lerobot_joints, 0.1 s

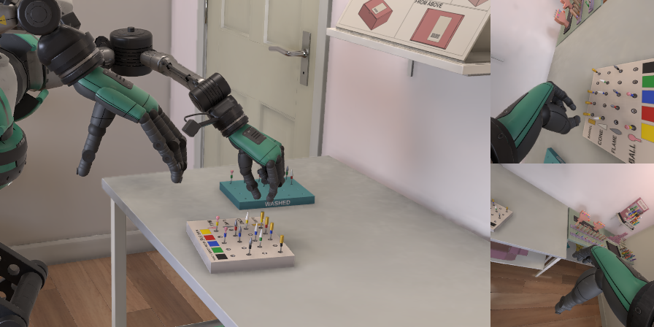R joints 69 130 -32 123 119 -65 9, 370 -418 293, 0 0 -100, 100 0 0, 96, tips 15 -12 123, 21 106 124, 4 106 125, -13 107 122, -28 104 102. L joints 109 40 -97 105 60 -59 37, 594 65 91, 15 17 -97, -83 56 -3, 5, tips 15 -33 124, 16 -61 125, 7 -44 74, -9 -41 66, -21 -39 59. Torso joints 160. Camera 437 -1421 614, 8 95 -30, 100 -7 4
{"right_j1.pos": 69.2, "right_j2.pos": 129.7, "right_j3.pos": -31.8, "right_j4.pos": 123.3, "right_j5.pos": 119.5, "right_j6.pos": -64.8, "right_j7.pos": 9.0, "right_grip.pos": 100, "right_thumb_x.pos": 14.9, "right_thumb_y.pos": -12.0, "right_thumb_z.pos": 123.1, "right_index_x.pos": 21.1, "right_index_y.pos": 105.6, "right_index_z.pos": 124.2, "right_middle_x.pos": 3.9, "right_middle_y.pos": 106.3, "right_middle_z.pos": 125.3, "right_ring_x.pos": -12.6, "right_ring_y.pos": 106.7, "right_ring_z.pos": 121.6, "right_little_x.pos": -28.2, "right_little_y.pos": 104.3, "right_little_z.pos": 102.2, "left_j1.pos": 108.7, "left_j2.pos": 40.0, "left_j3.pos": -96.9, "left_j4.pos": 105.0, "left_j5.pos": 59.5, "left_j6.pos": -59.4, "left_j7.pos": 36.7, "left_grip.pos": 5, "left_thumb_x.pos": 14.8, "left_thumb_y.pos": -32.6, "left_thumb_z.pos": 124.5, "left_index_x.pos": 15.6, "left_index_y.pos": -60.7, "left_index_z.pos": 125.2, "left_middle_x.pos": 6.7, "left_middle_y.pos": -43.6, "left_middle_z.pos": 74.2, "left_ring_x.pos": -9.5, "left_ring_y.pos": -40.7, "left_ring_z.pos": 65.6, "left_little_x.pos": -21.1, "left_little_y.pos": -39.4, "left_little_z.pos": 59.3, "t1.pos": 159.8}

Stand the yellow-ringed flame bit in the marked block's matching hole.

{"right_j1.pos": 69.2, "right_j2.pos": 129.7, "right_j3.pos": -31.9, "right_j4.pos": 123.5, "right_j5.pos": 119.4, "right_j6.pos": -64.6, "right_j7.pos": 9.1, "right_grip.pos": 100, "right_thumb_x.pos": 14.9, "right_thumb_y.pos": -12.0, "right_thumb_z.pos": 123.1, "right_index_x.pos": 21.1, "right_index_y.pos": 105.6, "right_index_z.pos": 124.2, "right_middle_x.pos": 3.9, "right_middle_y.pos": 106.3, "right_middle_z.pos": 125.3, "right_ring_x.pos": -12.6, "right_ring_y.pos": 106.7, "right_ring_z.pos": 121.6, "right_little_x.pos": -28.2, "right_little_y.pos": 104.3, "right_little_z.pos": 102.2, "left_j1.pos": 108.2, "left_j2.pos": 48.8, "left_j3.pos": -96.7, "left_j4.pos": 105.8, "left_j5.pos": 64.3, "left_j6.pos": -55.1, "left_j7.pos": 26.6, "left_grip.pos": 5, "left_thumb_x.pos": 14.9, "left_thumb_y.pos": -33.3, "left_thumb_z.pos": 124.5, "left_index_x.pos": 15.1, "left_index_y.pos": -60.5, "left_index_z.pos": 125.2, "left_middle_x.pos": 6.6, "left_middle_y.pos": -43.5, "left_middle_z.pos": 74.3, "left_ring_x.pos": -9.7, "left_ring_y.pos": -40.0, "left_ring_z.pos": 65.0, "left_little_x.pos": -20.9, "left_little_y.pos": -39.4, "left_little_z.pos": 59.4, "t1.pos": 160.7}
